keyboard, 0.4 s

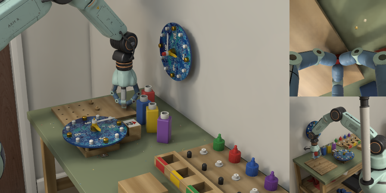R -68 761 1624, 1 100 0, 84 -1 -55, 7, tips 0 -11 133, 10 6 133, -10 6 133. Base. Camera 779, 0 41 91, 100 -1 0

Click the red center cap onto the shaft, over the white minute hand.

> r32 x7
